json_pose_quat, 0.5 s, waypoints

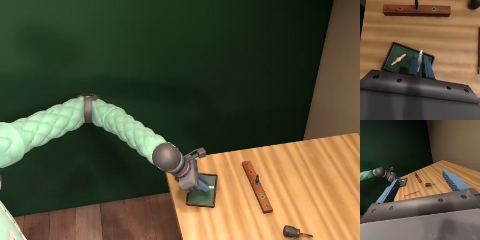R 802 -426 1108, 47 88 -7, 88 -47 -4, 110. L 761 96 863, 62 -10 -78, -32 -94 -13, 12. Camera 322 -839 1981, 27 73 -63, 93 -36 -1
{"right": {"position": [0.802, -0.426, 1.108], "rotation": [0.364, -0.635, -0.364, -0.577], "gripper": 0.110}, "left": {"position": [0.761, 0.096, 0.863], "rotation": [0.008, -0.926, 0.177, -0.333], "gripper": 0.012}}

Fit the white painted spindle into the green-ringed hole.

{"right": {"position": [0.802, -0.426, 1.107], "rotation": [0.364, -0.634, -0.364, -0.577]}, "left": {"position": [0.810, 0.070, 0.876], "rotation": [0.156, -0.755, 0.544, -0.331], "gripper": 0.000}}
